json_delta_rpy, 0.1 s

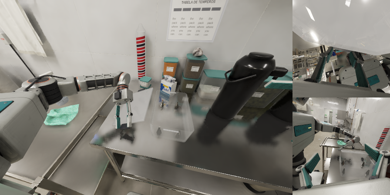R 385 -271 316, 7 100 -7, 94 -4 35, 144. L 425 191 74, -81 -27 -53, 1 -90 43, 59. Camera 150 18 486, 77 16 -62, 20 -98 0

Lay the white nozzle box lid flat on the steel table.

{"left": {"position": {"x": 2.3, "y": 1.4, "z": -6.8}, "rotation": {"roll": 4.0, "pitch": -0.1, "yaw": -0.1}, "grip": 0.34}}
